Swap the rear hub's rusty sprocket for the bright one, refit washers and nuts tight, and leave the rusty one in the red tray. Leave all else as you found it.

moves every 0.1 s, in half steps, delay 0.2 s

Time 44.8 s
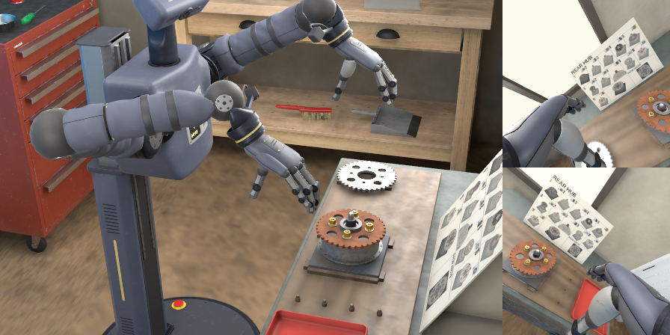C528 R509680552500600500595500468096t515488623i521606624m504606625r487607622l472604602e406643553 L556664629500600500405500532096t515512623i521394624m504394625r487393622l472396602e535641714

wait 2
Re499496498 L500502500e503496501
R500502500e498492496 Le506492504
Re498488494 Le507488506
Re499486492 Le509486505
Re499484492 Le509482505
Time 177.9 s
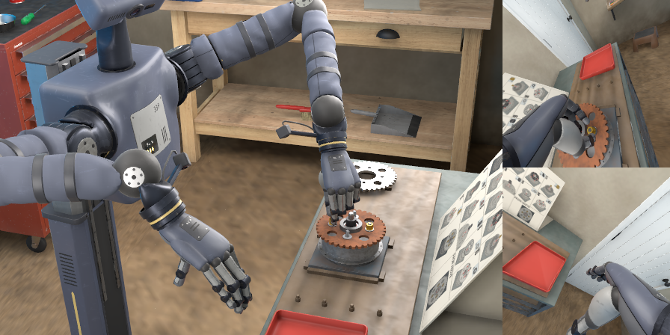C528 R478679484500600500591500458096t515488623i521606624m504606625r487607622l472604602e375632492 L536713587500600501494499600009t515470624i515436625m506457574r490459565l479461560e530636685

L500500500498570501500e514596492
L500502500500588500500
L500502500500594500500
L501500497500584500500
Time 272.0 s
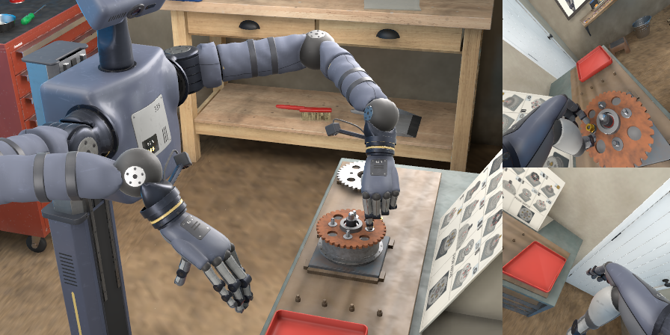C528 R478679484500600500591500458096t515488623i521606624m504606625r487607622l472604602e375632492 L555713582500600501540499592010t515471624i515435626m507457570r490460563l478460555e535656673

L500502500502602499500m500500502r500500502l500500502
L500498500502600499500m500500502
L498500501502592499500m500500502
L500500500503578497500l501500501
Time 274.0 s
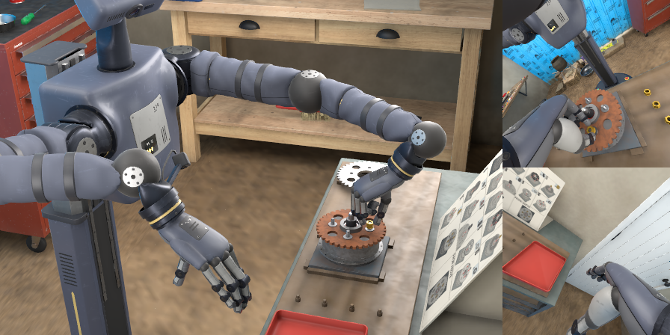C528 R478680484500600500591500458096t515488623i521606624m504606625r487607622l472604602e375632492 L555713581501600500600499508004t515469625i516442626m507456574r490460566l479461559e530659637

L505502502497394499500t501490497i502511496m500500498r500500498l500500498
L503502503497390499500t501485496i503517493m500500497r500500497e517490632
L503498503497390499500t502486496m500500497l500500497
L504498505497390499500m500500497r500500497e496458599
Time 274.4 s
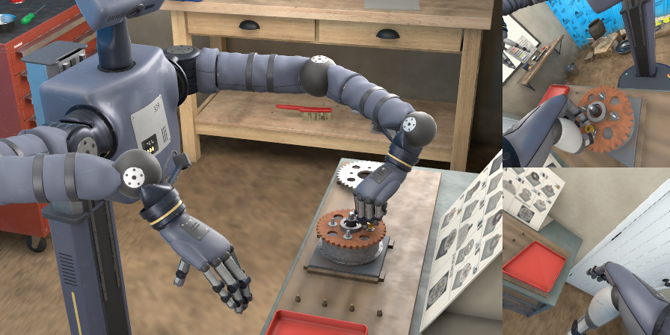C528 R478680484500600500591500458096t515488623i521606624m504606625r487607622l472604602e375632493 L555714581501600501575498566002t515466624i516442626m507456573r490460565l479460558e535658663

R501500502 L502498504496402500500m500500497r500500497l501499498
L502498504496418500500m500500497l501499498e490438543
L502500504497428499500m500500497r500500497l501499498
L502498504497434499500
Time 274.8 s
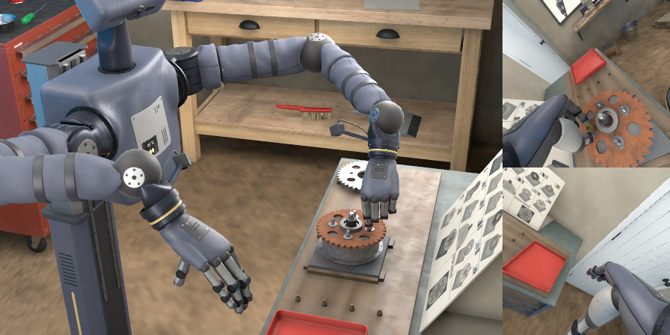C528 R478680484500600500591500458096t515488623i521606624m504606625r487607622l472604602e375632493 L555714581501600501510499599001t515465624i516442626m507456569r490460562l479460556e534648678

L500498504498440501500t501488496m500500497r500499497l500500498
L502498504498450501500
L501498502499472498500m500500497r500499497l500500498
hold
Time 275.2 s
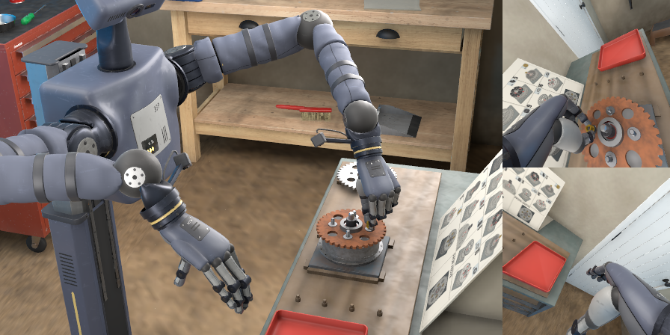C528 R478680484500600500591500458096t515488623i521606624m504606625r487607622l472604602e375632492 L555714581500600500461500592001t515465624i516442626m507456565r490459558l479459553e532635677

R500498500 L501498502500500500500t501489497i502515495m500499498r500499498l500499499
Lt501488496i502516494
Lr499498499l500499499
L499498503t501492498i502510497r500499500
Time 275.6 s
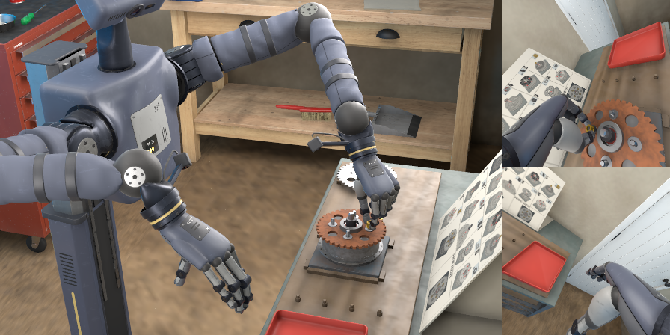C528 R478679484500600500591500458096t515488623i521606624m504606625r487607622l472604602e375632492 L556714581501600500458500591002t515465624i516442626m507455563r490458556l478459551e531634676

L499494503t500499500i500502500r500501500l500501500
L499492503500508500500t500501500i500499500
L501494502500532500500t500503500i500498500
L500498500500552500500t500504500i500497499e511556517
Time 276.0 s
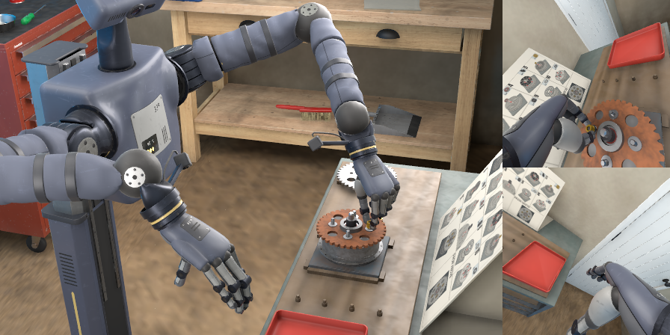C528 R478679484500600500591500458096t515488623i521606624m504606625r487607622l472604602e375632492 L555713581501600500463500593004t515467624i516440627m507455563r490459556l478459551e531635677

L501500502500564500500t500505500i499494499m500500502r500500502l501500501
L501500502500570500500t500502500i499496499m500502504r500501504l501501503
L500500500500576500500m500501507r499499505
L499500498502586499500m499501504r500501506l500501506
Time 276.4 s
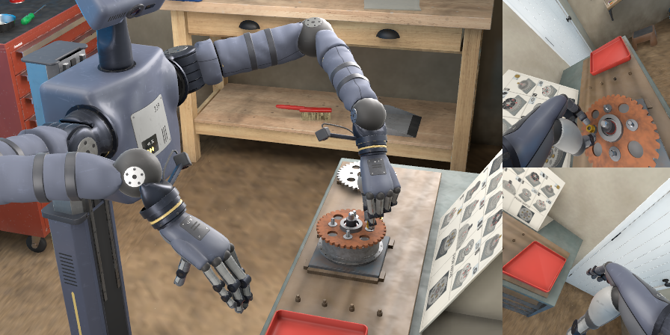C528 R478679484500600500591500458096t515488623i521606624m504606625r487607622l472604602e375632492 L556713582501600500503500600010t515471624i515436626m507456565r490459558l479460552e534648679

L500500500502594499500i500501500m499500503
L499502498501600502500i500501500m500500502r500501504e502528408
L500502500501602502500m500500502l500500502
L500500500502602499500m500500502r500500502
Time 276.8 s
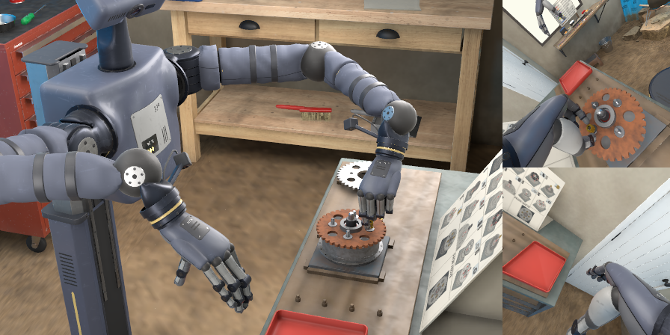C528 R478679484500600500591500458096t515488623i521606624m504606625r487607622l472604602e375632493 L555713582501600500566499575009t515470624i515435625m506457569r490460564l478461558e535658665

L500500500502596499500m500500502
R498500501 L499500498504584498500m500500502e467496386
L500500500504566498500m500500502
L501500502503546497500m500500502
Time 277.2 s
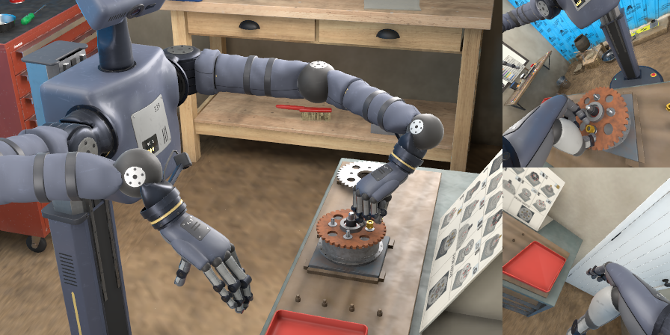C528 R478680484500600500591500458096t515488623i521606624m504606625r487607622l472604602e375632493 L555713581500600499599501515008t515470624i515437625m507457572r490460566l478461559e531659640

L502500504503528497500
Li500498500m500499501
hold
Li500499500
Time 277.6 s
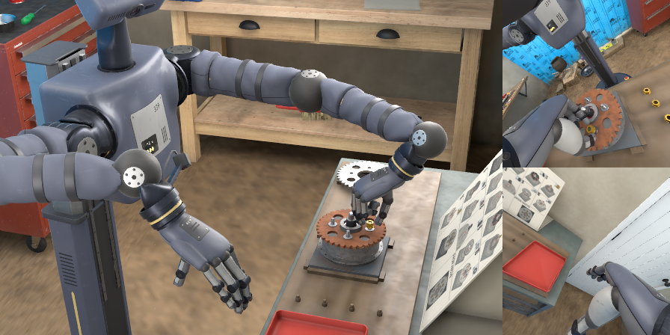C528 R478679484500600500591500458096t515488623i521606624m504606625r487607622l472604602e375632492 L555712581500600500600500492009t515470624i515436625m507457574r490460566l478461559e527659631

hold
L500502500t500495500i500503500
L500506500i500504500
hold
L502508499t499500500i500504500
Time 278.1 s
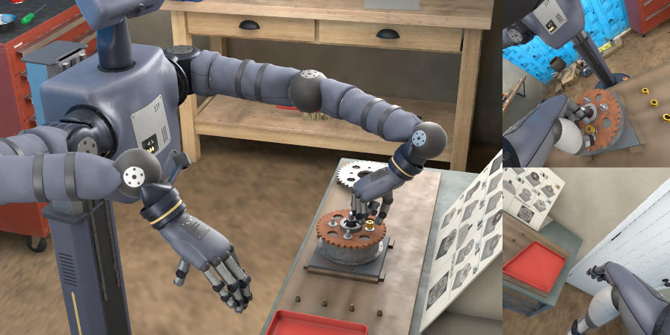C528 R478679484500600500591500458096t515488623i521606624m504606625r487607622l472604602e375632492 L555712582501600501600499492006t515467625i515437625m507456574r490460566l478461559e527659631

L502508499500488500500i501505500
L503508501500464500500i501505500
L504508500499438498500i501505500e531500584
L504508500499414498500t500499500i500502500e535496613
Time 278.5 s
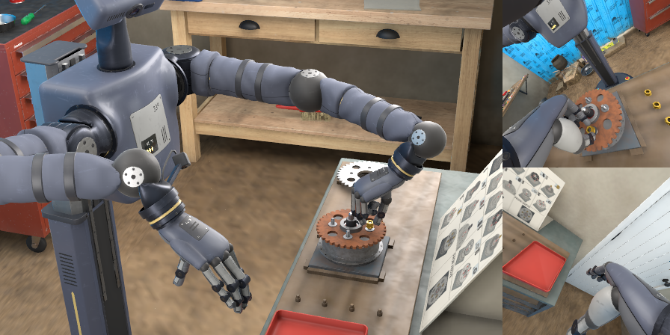C528 R478680484500600500591500458096t515488623i521606624m504606625r487607622l472604602e375632492 L555713581501600501600499504005t515468625i516441626m507456574r490460566l478461559e529660636

L503502503497398499500t501494498i501505498r500500499e532494632
L502500504496392500500t501489497i501512496m500500497r500500497l501500498
Re501500502 L501498502496392500500t501486495i502516494e509482624
L503498501497392499500m500500497r500500497l501499497
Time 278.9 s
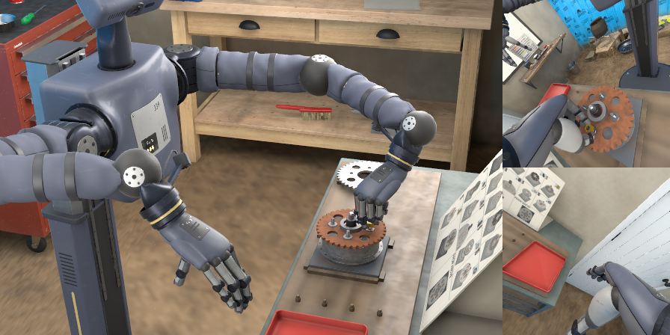C528 R478680484500600500591500458096t515488623i521606624m504606625r487607622l472604602e375632492 L555714581501600501567498574002t515465624i516441626m507456572r490460564l479461558e535659661

L501496502497398499500t502487496m500500497r500500497e493450581
R502498499 L501496502496414500500m500500497r500500497l500500498e490440554
L502496504496426502500m500500497r500500497l500500498
L501496502498432501500t501488496m500500497r500500497l500500498e488428507
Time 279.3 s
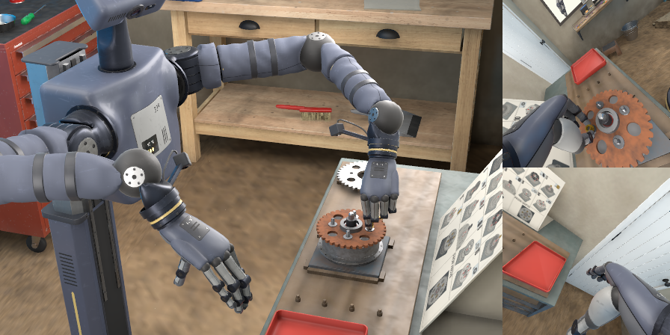C528 R478679484500600500591500458096t515488623i521606624m504606625r487607622l472604602e375632493 L555713581501600501504499600001t515465624i516441626m507456569r490460561l479460555e534649677

L501494502499436498500
L501494502499442498500m500500497r500499498l500499498
L500498500497462499500e491466489
R498500501 Lm500500497r500499498l500499498
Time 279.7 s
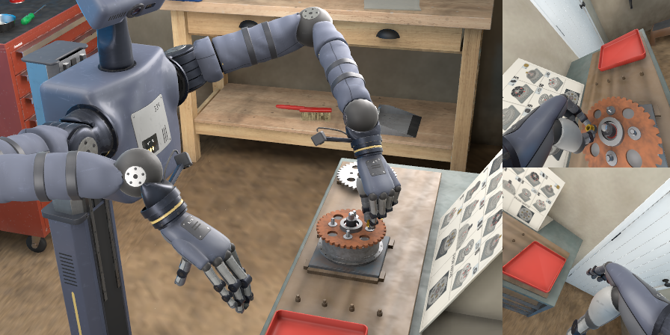C528 R478679484500600500591500458096t515488623i521606624m504606625r487607622l472604602e375631493 L556713582501600501464500593001t516465624i516441626m507456566r491460558l479460553e531634676

hold
L500498500
Lt499490497i502513496m500499499r499499500
Lt500496499i501505499
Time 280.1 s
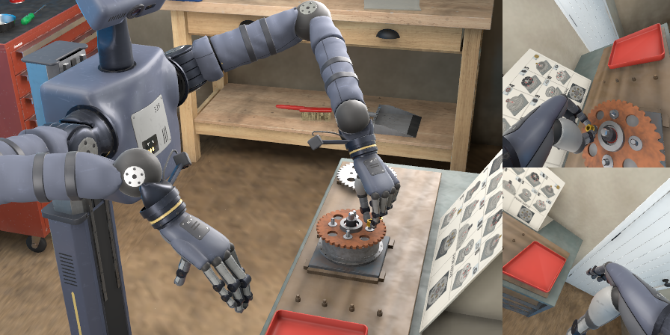C528 R478679484500600500591500458096t515488623i521606624m504606625r487607622l472604602e375632493 L556713582501600500458501591001t516465624i516442626m507456563r491459557l478459552e531633676

Lt500501500i500499500m500500501r500500501e503510503
Lt501502500i500498500m500501501r501501500
Lt500503500i499497500
Lt500503500i499497500
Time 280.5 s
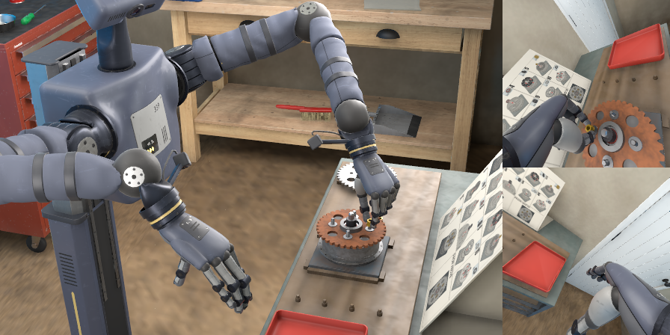C528 R478679484500600500591500458096t515488623i521606624m504606625r487607622l472604602e375632493 L556713581501600500458501591004t516467624i516440626m507455564r490459557l478459552e531634677

R500500500 Li500496500m500500501r500500501l500500501
Lm500502503r500501503l500500503
Lt499501500i500499499m499501507r499499505l500501503
Lr499500504l501502505
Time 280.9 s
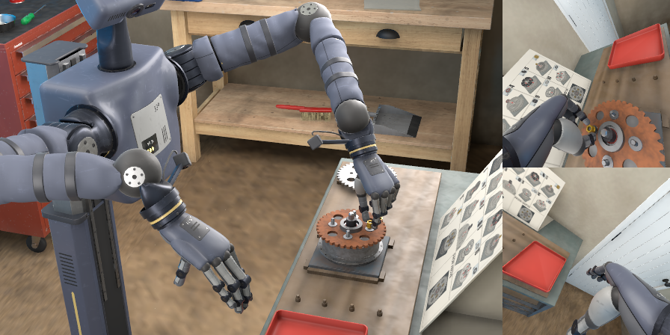C528 R478680484500600500591500458096t515488623i521606624m504606625r487607622l472604602e375632493 L555713581501600500458501591008t516469624i515436626m507456565r491460558l478459552e531634677

hold
L500500500501518502500m500500502r500500502l500500503e505524511
L500500500503540501500m500500502r500500502l500500502
L501500502502556499500m500500502r500500502l500500502e513572516
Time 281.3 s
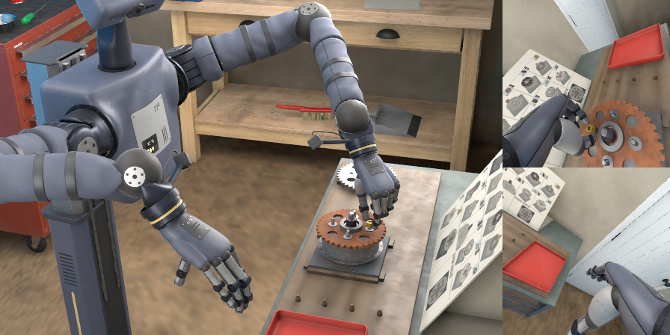C528 R478679484500600500591500458096t515488623i521606624m504606625r487607622l472604602e375632493 L555712581501600500463500593009t515470624i515436625m506457571r490460562l479461557e532636677

L500500500500564500500m500500502r500500502e514592512
L501502502500570500500m500499502r500500502e512598493
L501500502500580500500
L501500502500590500500
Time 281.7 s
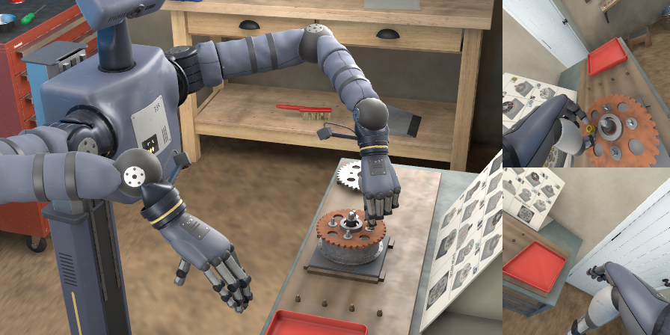C528 R478679485500600500591500458096t515488623i521606624m504606625r487607622l472604602e375632493 L555713582501600501508499600009t515470624i515436625m506457573r490460565l479461559e534654679

L499500498500594500500
L499502498501594502500
L499500498503594501500
L499500498502590499500e484490391
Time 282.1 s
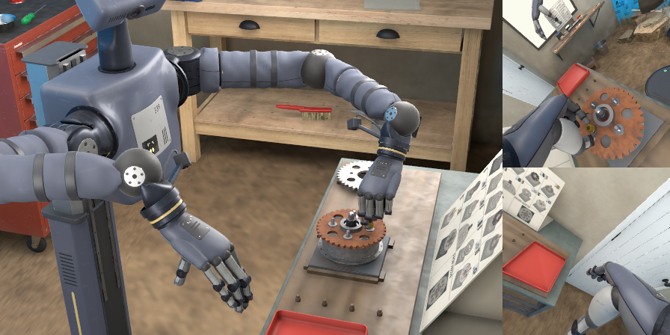C528 R478679484500600500591500458096t515488623i521606624m504606625r487607622l472604602e375632493 L556713582500600500569500572009t515470624i515436625m506457574r490460566l479461559e535662664

L500500500502578499500
L500498500501564497500
L500500500503546497500
L503500501504528498500
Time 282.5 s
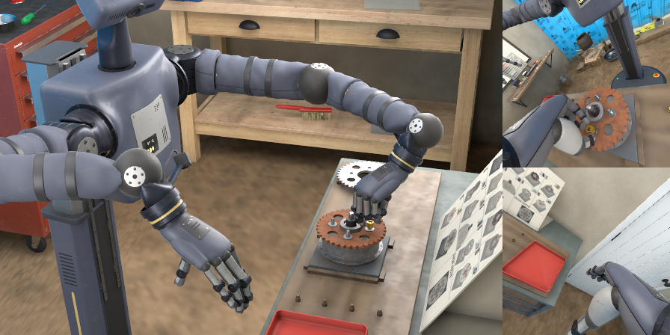C528 R478680484500600500591500458096t515488623i521606624m504606625r487607622l472604602e375632493 L555712581500600499598500518009t515470624i515436625m506457574r490460566l479461559e532661643

L503500501502514499500
L501500502i500500501
hold
hold
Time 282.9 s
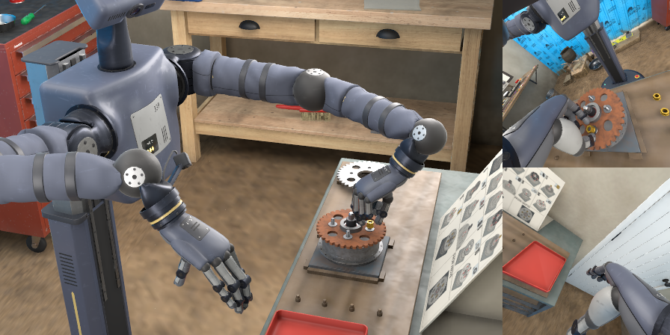C528 R478679484500600500591500458096t515488623i521606624m504606625r487607622l472604602e375632493 L555712581500600500600500508009t515470624i515436625m506457574r490460566l479461559e530661638

L500504500t500496500i500505500
L500508500502498499500i501506500
Lt500496500i501507499
L504508500499494498500i501508499
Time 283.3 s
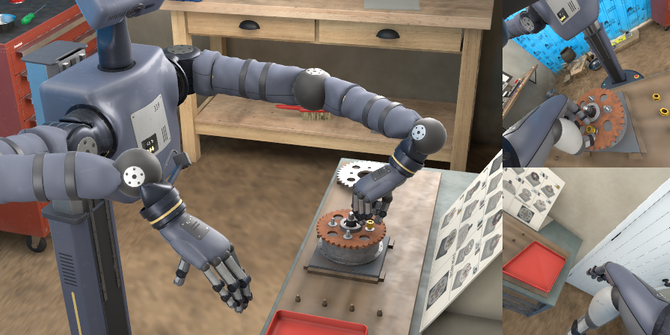C528 R478679484500600500591500458096t515488623i521606624m504606625r487607622l472604602e375632493 L555712581500600501600500509005t515467624i515439626m506457574r490460566l479461559e530661638

L504508500499474498500t500501500i501507499e514500538
L503504501500452500500t500497499i500503499e520496563
L502500504499428498500t500492498i501508497m500500498r500500499l500500499
L503500503497410499500t501487496i502514494m500500497r500500497l501500497
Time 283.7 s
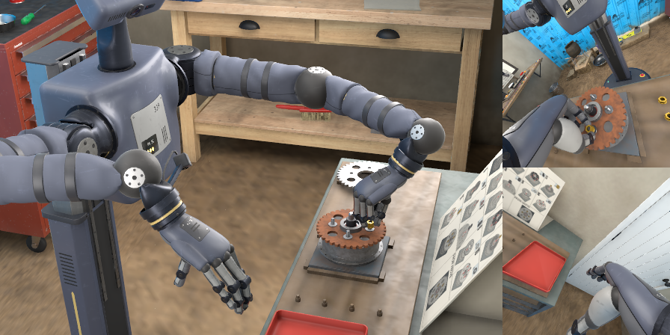C528 R478680484500600500591500458096t515488623i521606624m504606625r487607622l472604602e375632493 L555713581501600501596499527003t515467624i516442626m506456574r490460566l479461559e532661645

L503500503497400499500t502487496i503515494m500500497e514498620
Re501502497 L503498503498400501500t502487496i503515494m500500497r500500497
L502498504497402499500m500500497r500500497l500500498e500474598
L502498504497404499500i502515495m500500497l500500498
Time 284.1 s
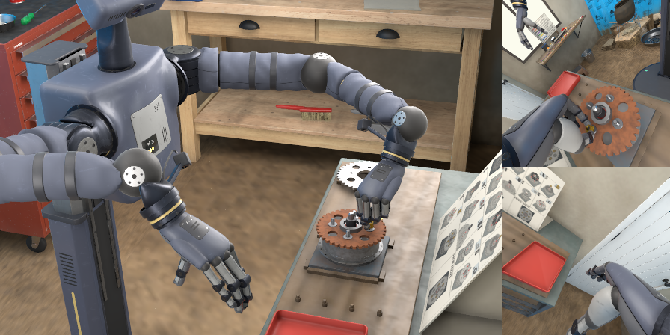C528 R478679484500600500591500458096t515488623i521606624m504606625r487607622l472604602e375632492 L555713581501600502556498583001t515465624i517442625m506456571r490460563l479461556e535660668

L502496504496414500500m500500497r500500497l500500498e493446555
L499496503496426500500m500500497r500500497l500499498
L501496502497432499500
L501498502500436500500m500500497r500499498l500499498
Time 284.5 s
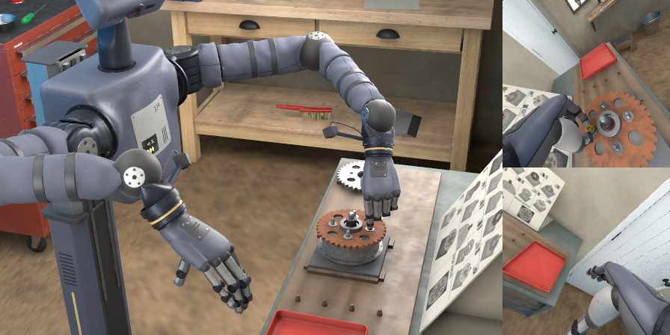C528 R478679484500600500591500458096t515488623i521606624m504606625r487607622l472604602e375632492 L555713581501600501490500599001t515465624i516442626m506456567r490460559l479460554e534650680

L501498502500442500500e492448492
L500496500499466498500
L500496500499488498500m500499498r499499499l500499499
hold
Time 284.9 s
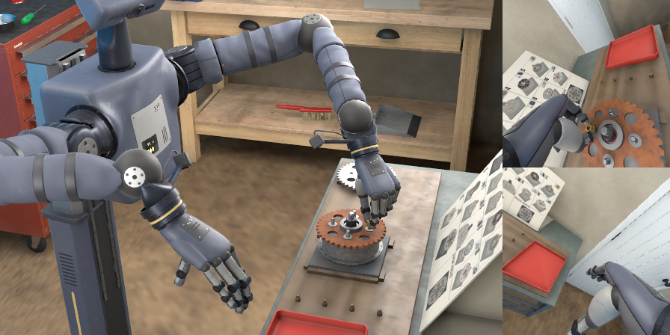C528 R478679484500600500591500458096t515488623i521606624m504606625r487607622l472604602e375632492 L556713581501600500458500591001t515465624i516442626m506456564r490459557l478459552e533641679

hold
Li502515494r500499499
hold
hold
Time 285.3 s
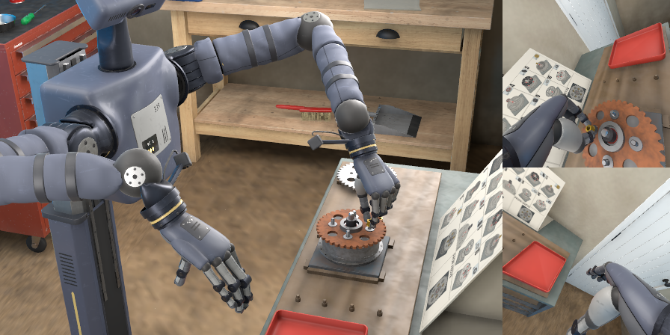C528 R478679484500600500591500458096t515488623i521606624m504606625r487607622l472604602e375632492 L556713581501600500457500590001t515465624i516442626m506455563r490458557l478458551e532640679

L498496501
L498490501
L501480502
L502470506500498500500
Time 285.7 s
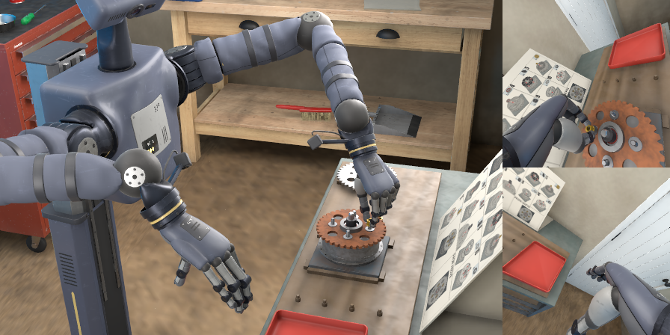C528 R478679484500600500591500458096t515488623i521606624m504606625r487607622l472604602e375632492 L555712581501600500457500590002t515465624i516443626m506455563r490458556l478458551e532640679

L507460512500494500500
L519464529500490500500
L533478551500488500500e489490541
L544494568501484502500e487496551
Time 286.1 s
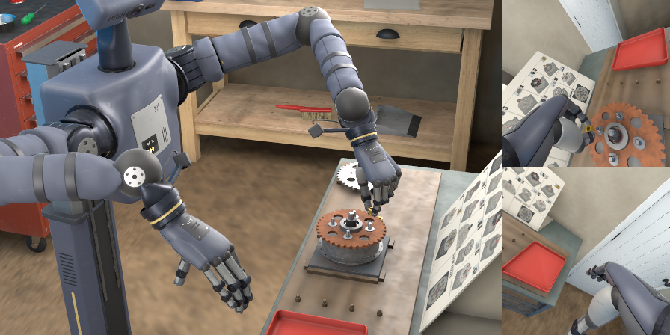C528 R478679484500600500591500458096t515488623i521606624m504606625r487607622l472604602e375632492 L557704585501600500453500589002t515465624i516443625m506455563r490458556l478458551e531637683

L550510577501480502500e487504551
L549530575500476500500
L547550569500476500500
L541568561500476500500
